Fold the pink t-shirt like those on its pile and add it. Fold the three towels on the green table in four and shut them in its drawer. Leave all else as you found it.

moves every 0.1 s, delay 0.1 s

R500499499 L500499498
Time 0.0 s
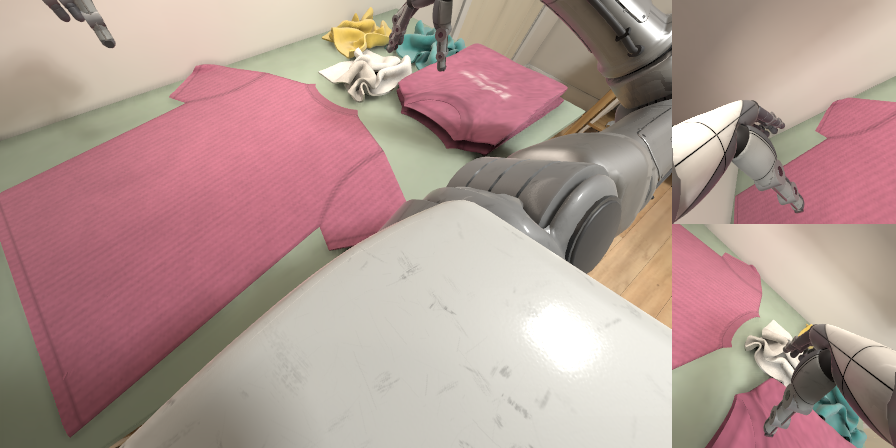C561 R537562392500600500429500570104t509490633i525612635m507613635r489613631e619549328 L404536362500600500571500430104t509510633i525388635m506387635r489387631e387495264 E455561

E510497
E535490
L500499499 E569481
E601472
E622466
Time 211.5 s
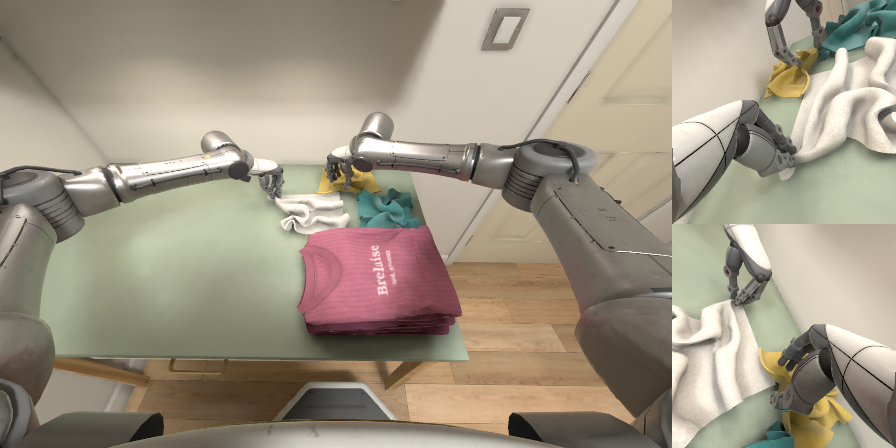C549 R498617405500600500430500572042t514522634i525579635m507580635r489580631e584556331 L444627402500600500429500430000t517461635i526446636m509445637r489448632e376558313 E500549

Lt505461481
R501499498500499500500 Lt505460481
Lt505460481
Lt505460481
Lt505460481
Lt505460481
Lt505460481
Lt505460481
Lt505460481
Lt505460481
Lt505460481
Lt505460481
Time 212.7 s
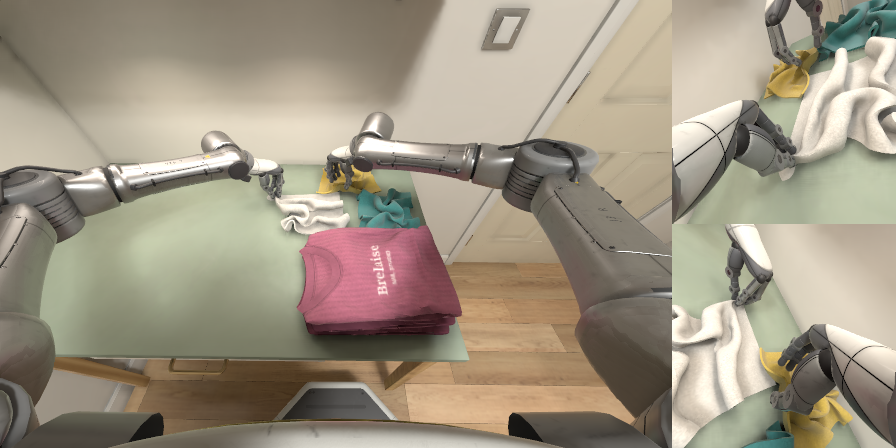C549 R498617405500600500430500571042t514522634i525579635m507580635r489580631e584555331 L444627402500600500429500430000t517461635i526446636m509445637r489448632e377558313 E500549

Lt505460481
Lt505460481
Lt505460481
Lt505460481
Lt505460481
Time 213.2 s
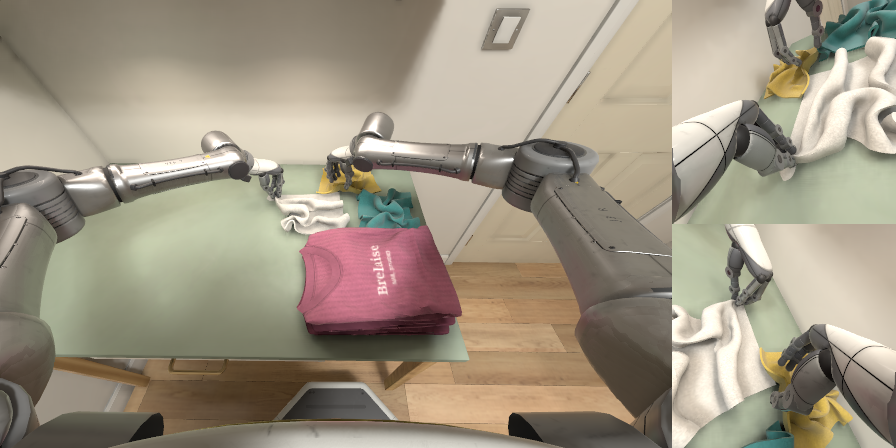C549 R498617405500600500430500571042t514522634i525579635m507580635r489580631e584555331 L444627402500600500429500430000t517461635i526446636m509445637r489448632e377558313 E500549

Lt505460481
Lt505460481
Lt505460481
Lt505460481
Lt505460481
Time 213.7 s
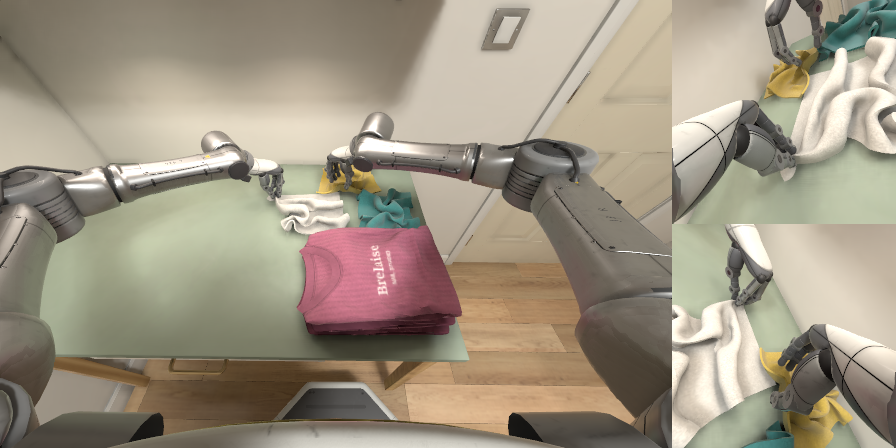C549 R498617405500600500430500571042t514522634i525579635m507580635r489580631e584555331 L444627402500600500429500430000t517461635i526446636m509445637r489448632e377558313 E500549

Lt505460481
Lt505460481
Lt505460481
Lt505460481
Lt505460481
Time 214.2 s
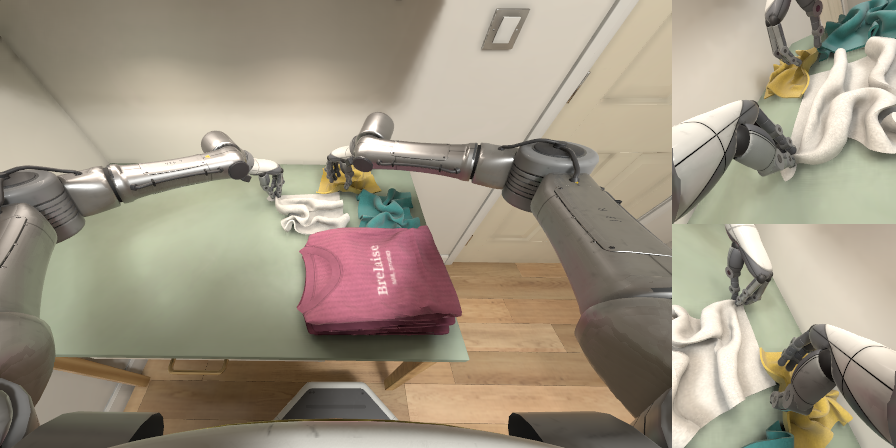C549 R498617405500600500430500571042t514522634i525579635m507580635r489580631e584555331 L444627402500600500429500430000t517461635i526446636m509445637r489448632e377558313 E500549

Lt505460481
Lt505460481
Lt505460481
Lt505460481
Lt505460481
Lt505460481
Lt505460481
Lt505460481
Lt505460481
Lt505460481
Lt505460481
Lt505460481
Lt505460481
Lt505460481
Lt505460481
Lt505460481
Lt505460481
Lt505460481
Lt505460481
Lt505460481
Lt505460481
Lt505460481
Lt505460481
Lt505460481
Lt505460481
Lt505460481
Lt505460481
Lt505460481
Lt505460481
Lt505460481
Lt505460481
Lt505460481
Lt505460481
Lt505460481
Lt505460481
Lt505460481
Lt505460481
Lt505460481
Lt505460481
Lt505460481
Lt505460481
Lt505460481
R500499499 L500499499t505460481
R496499499 L497499498t505460481
R492499498 L493499498t505460480
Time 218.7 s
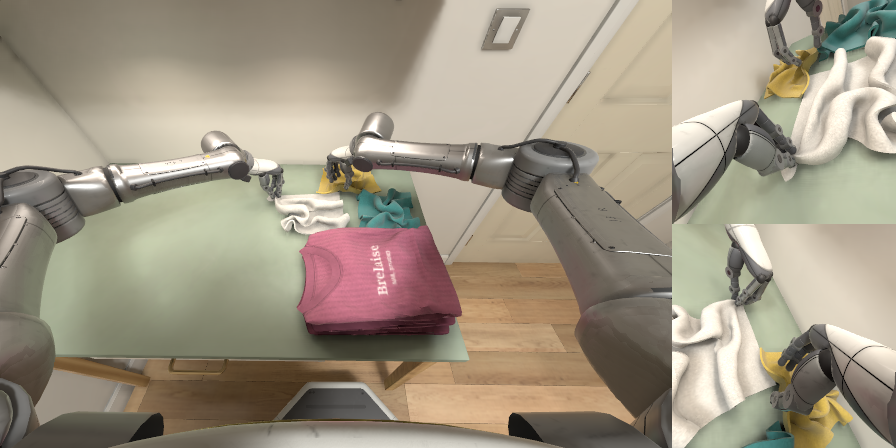C549 R497618405500600500430500571042t514522634i525579635m507580635r489580631e584555331 L443627402500600500429500430000t517461635i526446636m509445637r489448632e376558313 E500549

R487500498 L488499498t505460480e497496498
R484500498 L485499498t505460481
R481500498 L483498498t505460481
R480500497 L481499498t505460481
R480500497e482499504 L481498498t505460480
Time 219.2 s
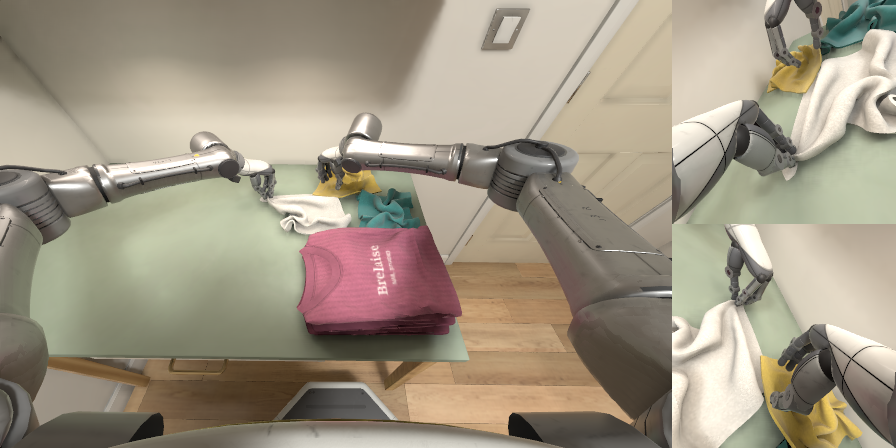C549 R489618404500600499430501571042t514522634i525579635m507580635r489580631e577557333 L435627401500600500429500430000t517461635i526446636m509445637r489448632e373556310 E500549

R480499497 L481498498t505460480
R480498498 L481499498t505460480
R480500497 L482499497t505460481
R481500498 L482499497t505460481
R480500497 L482499498t505460481
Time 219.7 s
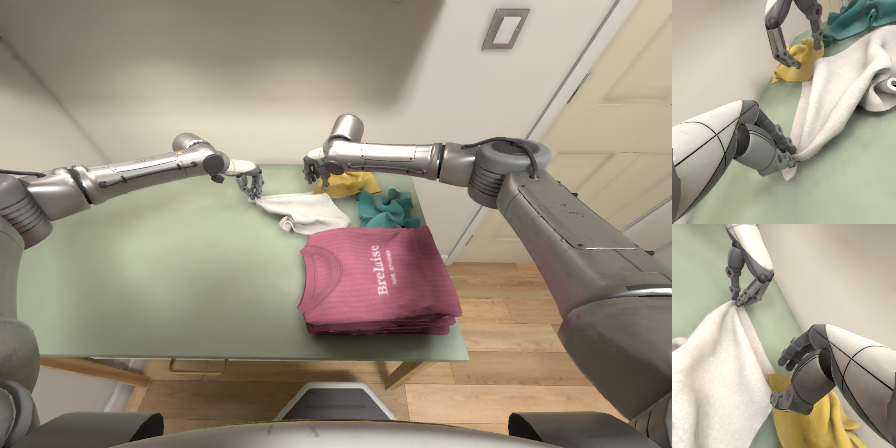C549 R479618404500600499430501571042t514522634i525579635m507580635r489580631e570556335 L426627401500600500429500430000t517461635i526446636m509445637r489448632e370555307 E500549

R480500497 L481499498t505460480
R481500497 L481498498t505460480
R482499497 L483498498t505460480
R485499498 L487499498t505460481
R489499498 L490499498t505460481
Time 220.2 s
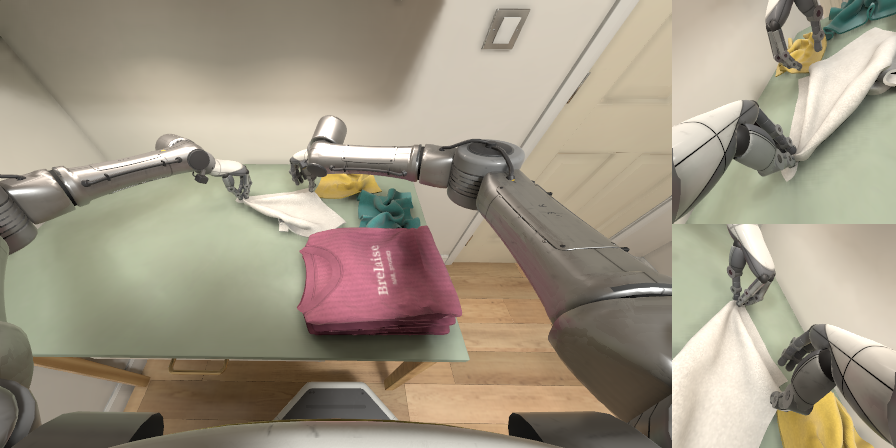C549 R468619403500600499430501571042t514522634i525579635m507580635r489580631e561558336 L416627400500600500429500430000t517461635i526446636m509445637r489448632e366555304 E500549

R494499498 L493498498t505460481
R497499498 L497498499t505460480
Lt505460480
Lt505460481
Lt505460481
Lt505460481
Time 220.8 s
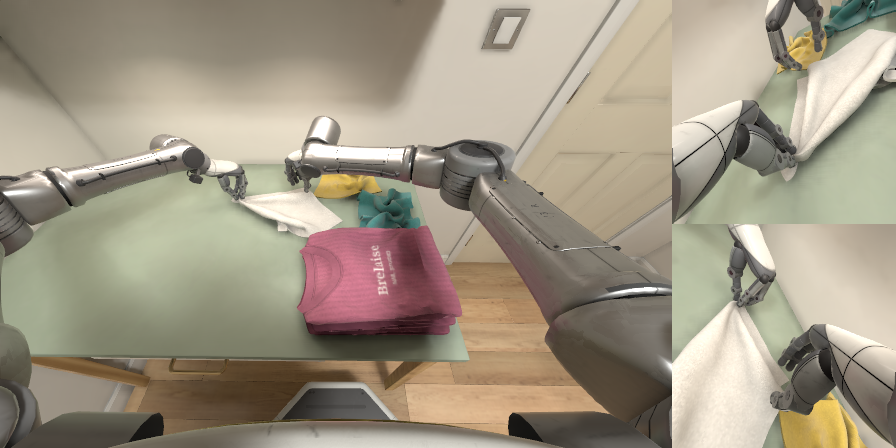C549 R466619403500600500430500571042t514522634i525579635m507580635r489580631e557558336 L414627400500600500429500430000t517461635i526446636m509445637r489448632e366555303 E500549

Lt505460480
R502499499 L502498499t505460480
Lt505460481
Lt505460481
Lt505460481
Lt505460480
Lt505460480
Lt505460481
Lt505460481
Lt505460481
Lt505460480
Lt505460480
Lt505460481
Lt505460481
Lt505460481
Lt505460480
Lt505460480
Lt505460481
Lt505460481
Lt505460481
Lt505460480
Lt505460480
Lt505460481
Lt505460481
Lt505460481
Lt505460480
Lt505460480
Lt505460481
Lt505460481
Lt505460481
Lt505460480
Lt505460480
Lt505460481
Lt505460481
Lt505460481
Lt505460480
Lt505460480
Lt505460481
Lt505460481
Lt505460481
Lt505460480
Lt505460480
Lt505460481
Lt505460481
Lt505460481
Lt505460480
Lt505460480
Lt505460481
Lt505460481
Lt505460481
Lt505460480
Lt505460480
R502498498 L502498498t505460481 B500501500
R504498498 L503498498t505460481 B500502500
R505499498 L504499498t505460481 B501504500
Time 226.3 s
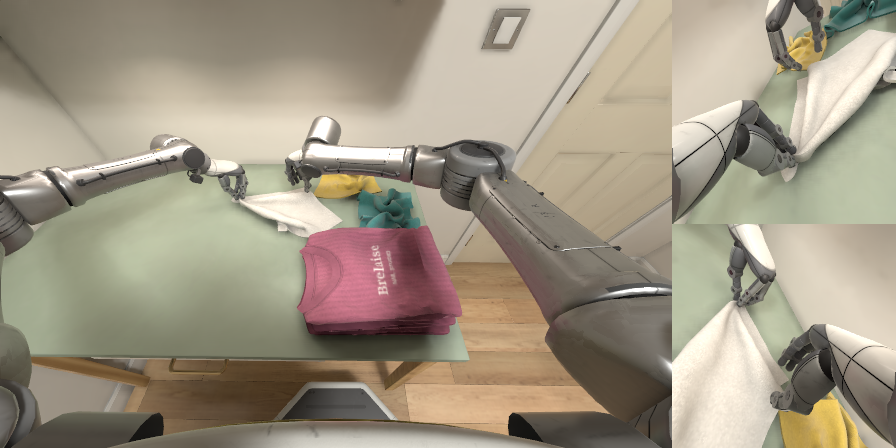C549 R466619403500600500430500571042t514522634i525579635m507580635r489580631e558558336 L414627400500600500429500430000t517461635i526446636m509445637r489448632e365554303 E500549

R505499498 L506499499t505460481e504500504 B501505500
R506499498 L507499499t505460480e504499504 B501506500
R507499498 L508498498t505460480e504498505 B501507500
R509499497 L509499496t505460481e504501505 B502508500
R510499497 L509499497t505460481 B502509500
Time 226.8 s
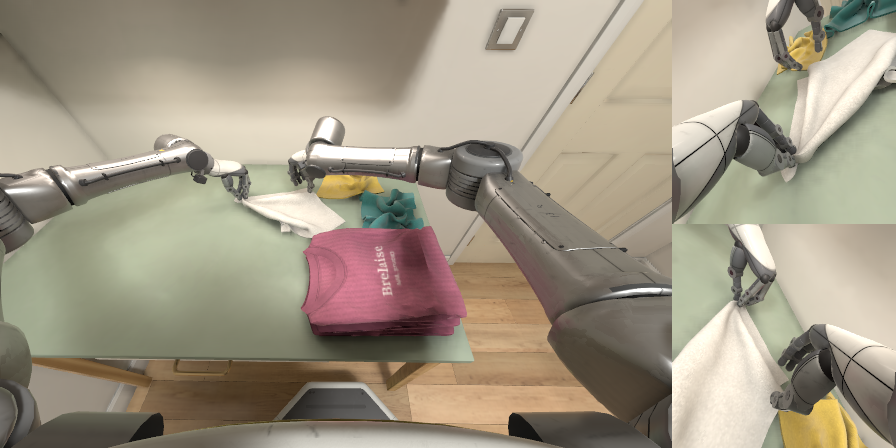C549 R469619402500600500430500571042t514522634i525579635m507580635r489580631e561558335 L417627400500600500429500430000t517461635i526446636m509445637r489448632e366553304 E500549

R511499497 L511499497t505460481 B502510500
R512499497 L512499497t505460480 B502511500
R513499497 L513498497t505460481 B502512500
R514499497e510498499 L514498497t505460481 B502513500
R514499496e512497498 L514499496t505460481 B502514499
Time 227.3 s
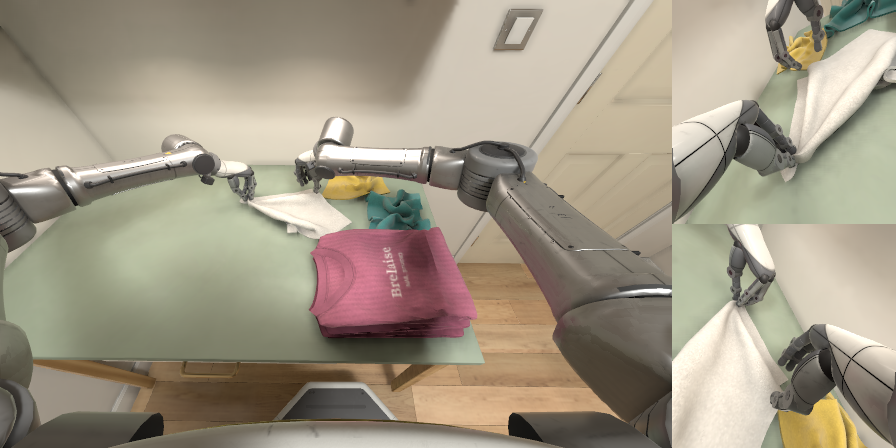C549 R475619401500600500430500571042t514522634i525579635m507580635r489580631e567558335 L423627399500600500429500430000t517461635i526446636m509445637r489448632e366554305 E500549

R515498496 L515499496t505460481 B502514499
R515500496 L516499496t505460481 B503515500
R517499497 L516499496t505460481 B503516500
R516499496 L516499496t505460480 B503516500
R517499496 L517499496t505460480 B503516500
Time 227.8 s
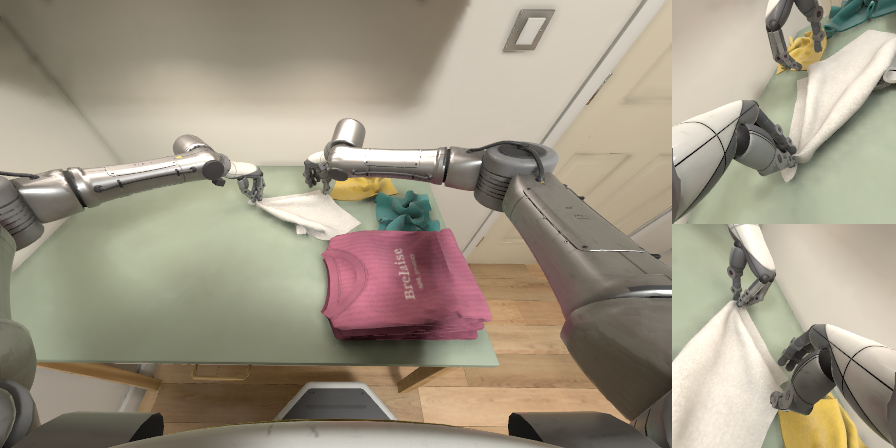C549 R482619400500600500430500571042t514522634i525579635m507580635r489580631e575557334 L430627397500600500429500430000t517461635i526446636m509445637r489448632e368555307 E500549

R518499495 L518498496t505460481 B503517500
R518499496 L518499496t505460481 B503518499
R517499496 L518499495t505460481 B503517500
R517499497 L517499496t505460480 B503517500
R518499496 L518499496t505460480 B503517500
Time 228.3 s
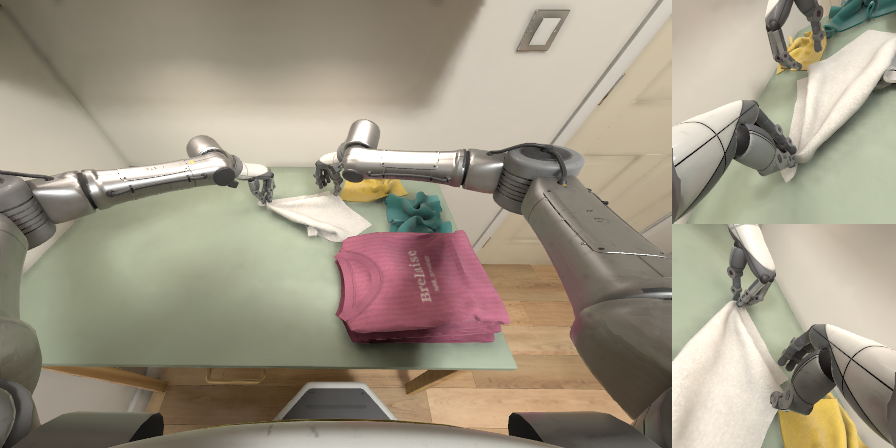C549 R491619398500600500430500571042t514522634i525579635m507580635r489580631e583557331 L439627396500600500429500430000t517461635i526446636m509445637r489448632e370556309 E500549

R518499496 L519498496t505460481 B503518499
R518499496 L517499496t505460481 B503517500
R517499496e512496496 L516499496t505460481 B503517500
R517499496 L517499495500499500500t505460480 B503516500
R516499496 L517499496t505460480e509500508 B503516500
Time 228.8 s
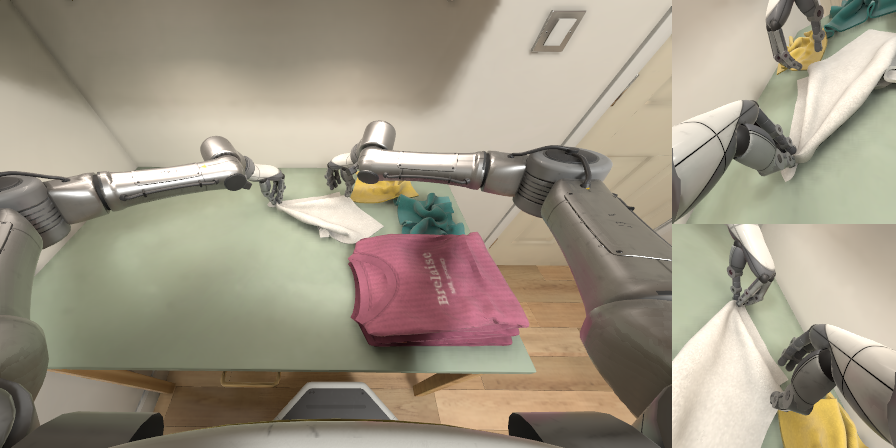C549 R499619397500600500430500571042t514522634i525579635m507580635r489580631e590556329 L447627394500600500429500430000t517461635i526446636m509445637r489448632e373558310 E500549

R516499496 L516499496t505460481e508500507 B502516500
R515499496 L515499496t505460481e508504506 B502515500
R514499497 L514499496t505460481 B502514499
R513499497 L514498497t505460480 B503514500
R513500497 L513499497t505460480 B503513500
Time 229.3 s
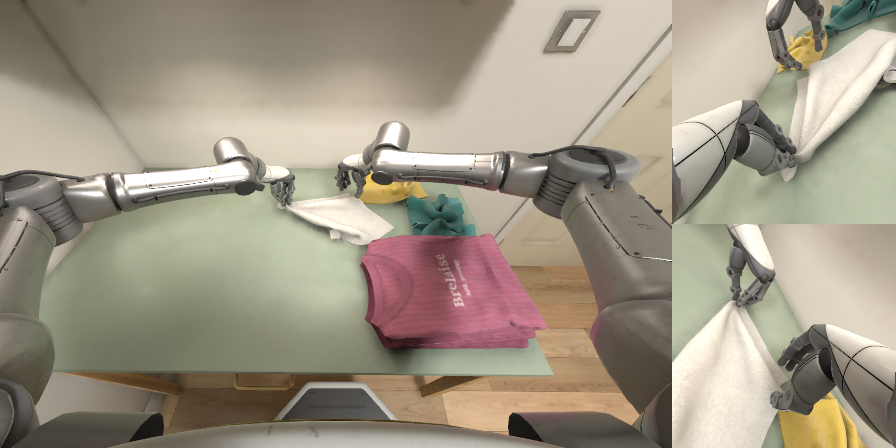C549 R508619396500600500430500571042t514522634i525579635m507580635r489580631e597555326 L456627393500600500429500429000t517461635i526446636m509445637r489448632e376560314 E500549

R512499497 L511499497t505460481 B502512500
R511499497 L511499497t505460481 B501511500
R511499497 L511498497t505460481 B502510500
R509499497 L509499497t505460480 B502509500
R508499498 L508500498t505460480 B501508499
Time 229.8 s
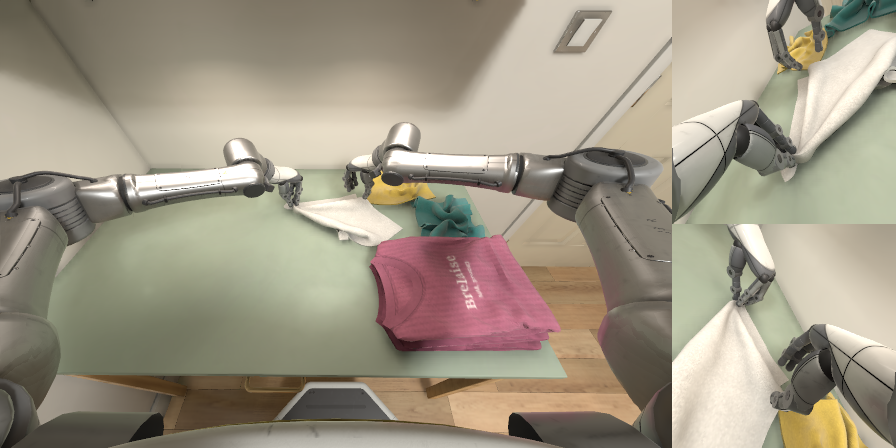C549 R513619395500600500430500571042t514522634i525579635m507580635r489580631e601555324 L461626392500600500429500429000t517461635i526446636m509445637r489448632e379561315 E500549

R506499498 L507500498t505460481 B501506500
R505498498 L506498497t505460481 B501505500
R505499498 L504499498t505460481 B501504500
L503499499t505460480 B501503500
R502499499 L502499499t505460480 B500502500
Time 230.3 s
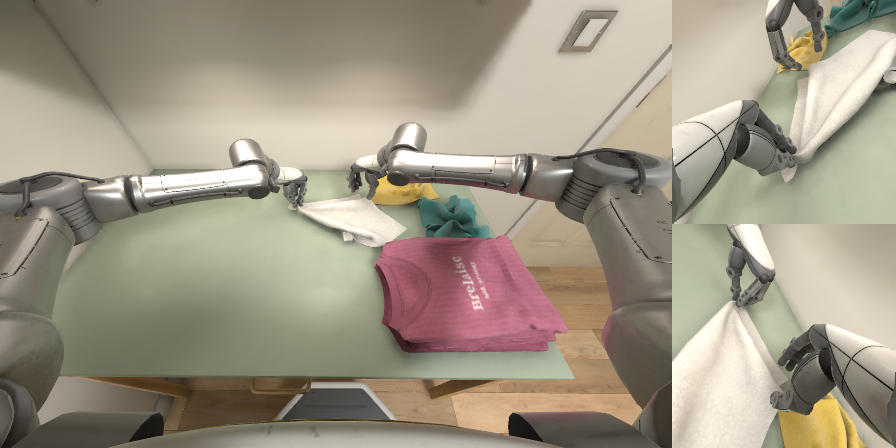C549 R516619394500600500430500571042t514522634i525579635m507580635r489580631e604554323 L464627391500600500429500429000t517461635i526446636m509445637r489448632e380562316 E500549

Lt505460481
R501499498 Lt505460481
R500499498 Lt505460481
Lt505460480
Lt505460480
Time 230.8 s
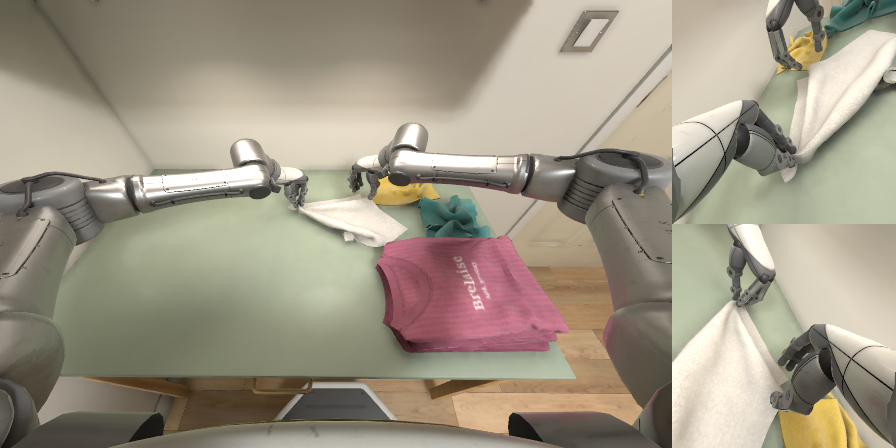C549 R517619394500600500430500571042t514522634i525579635m507580635r489580631e604554322 L465627391500600500429500429000t517461635i526446636m509445637r489448632e380562316 E500549

Lt505460481
Lt505460481
Lt505460481
Lt505460480
Lt505460480
Lt505460481
Lt505460481
Lt505460481
Lt505460480
Lt505460480
Lt505460481
Lt505460481
Lt505460481
R500499499500499500500t500502500i500499500m500498500r500498500 Lt505460480
R498499500500497500500t500504500m500499500 Lt505460480
R497499502500494500500t500499500i500501500r500499500 Lt505460481
R495499504500490500500t500502500i500499500m500499500 Lt505460481
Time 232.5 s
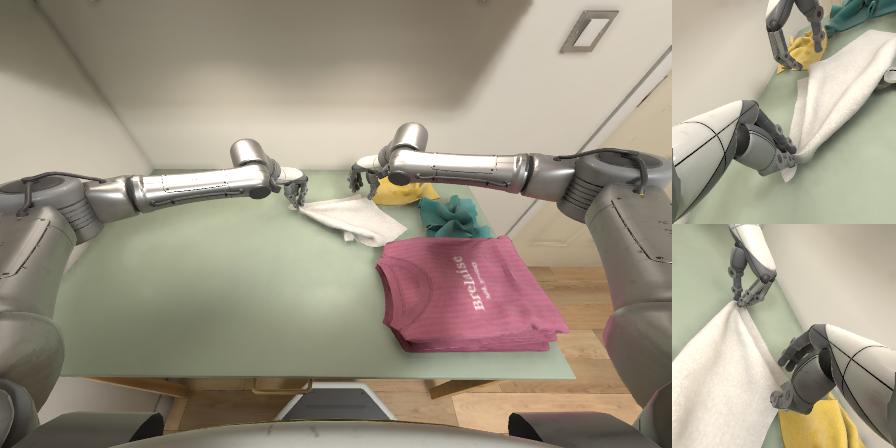C549 R516619394500600500427500569038t514524634i525579635m507579635r489579631e603554323 L465627391500600500429500429000t517461635i526446636m509445637r489448632e380562316 E500549

R494499505500487500500t500499500 Lt505460481
R494500505501486500500 Lt505460480
R495500505501485500500 Lt505460480
R494500505500484500500 Lt505460481
R494500505500484500500 Lt505460481
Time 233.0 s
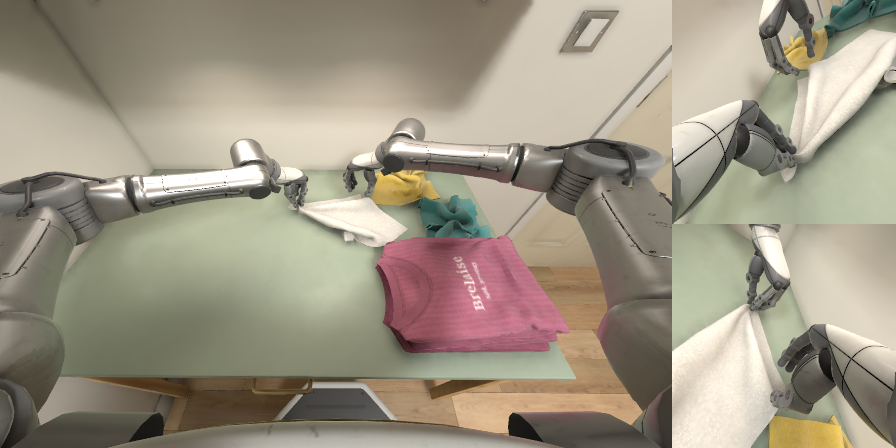C549 R513619397500600500413500549038t514523634i525578635m507578635r489579631e597552327 L465627391500600500429500429000t517461635i526446636m509445637r489448632e380562316 E500549

R495502505500485500500 Lt505460481
R496502504500485500500 Lt505460480
R496502503500484500500 Lt505460480
R496502504500484500500 Lt505460481
R496502504500485500500 Lt505460481
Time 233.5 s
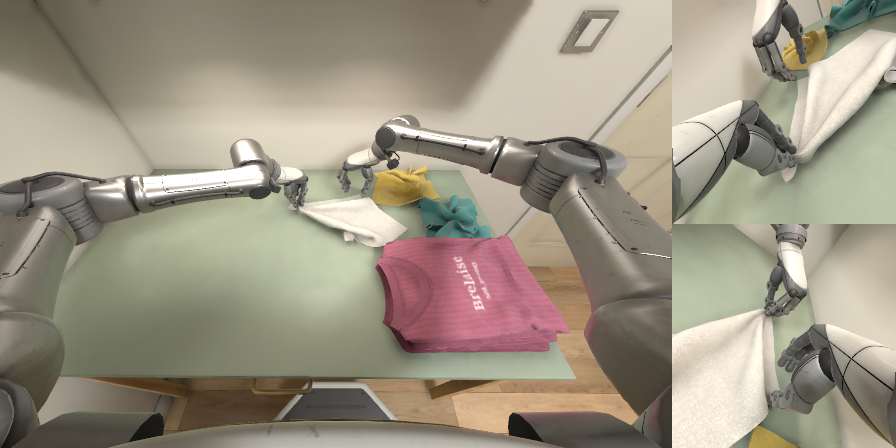C549 R511620400500600500403500525038t514523634i525578635m507578635r489579631e590555329 L465627391500600500429500429000t517461635i526446636m509445637r489448632e380562316 E500549

R497503503500485500500 Lt505460481
R498505502500484499500 Lt505460480
R498507502500485499500 Lt505460480
R498508502501487500500 Lt505460481
R499508501501489500500 Lt505460481
